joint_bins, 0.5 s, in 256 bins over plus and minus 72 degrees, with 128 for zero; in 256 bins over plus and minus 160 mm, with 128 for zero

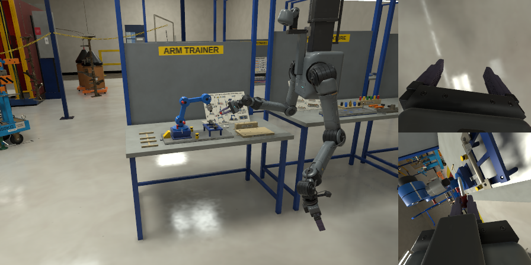R joints -3 21 -12 117 8 -50 117, 574 -263 963, 89 -4 -46, -45 16 -88, 16. L joints -17 4 43 74 4 -84 -54, 71 530 596, -42 -4 -91, 9 99 -8, 94. Torso joints 451. Base. Camera 564 1742 1456, 9 -95 -31, -100 -9 -2

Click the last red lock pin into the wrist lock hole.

150 132 138 125 75 136 144 1 128 128 128 128 128 128 128 255 128 128 128 128
